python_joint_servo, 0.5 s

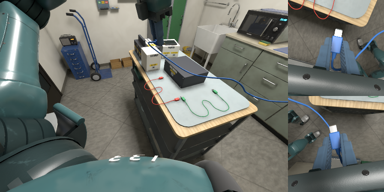R joints 123 46 -95 90 -62 94 -17, 470 -196 411, 11 24 -97, 91 -42 0, 17. L joints 124 47 -94 96 -69 93 17, 470 196 411, 22 -15 -96, -57 -82 0, 17. Torso joints 479. Base. Head 30 45. Camera 100 41 540, 61 35 -71, 50 -87 0
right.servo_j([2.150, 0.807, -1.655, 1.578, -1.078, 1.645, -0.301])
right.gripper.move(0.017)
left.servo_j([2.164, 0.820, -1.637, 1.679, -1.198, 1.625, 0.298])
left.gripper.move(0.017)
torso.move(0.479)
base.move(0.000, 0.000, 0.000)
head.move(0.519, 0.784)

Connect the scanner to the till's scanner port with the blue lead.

right.servo_j([2.150, 0.804, -1.655, 1.577, -1.078, 1.645, -0.300])
right.gripper.move(0.007)
left.servo_j([2.163, 0.822, -1.637, 1.678, -1.198, 1.625, 0.295])
left.gripper.move(0.009)
base.move(0.014, 0.036, -0.025)
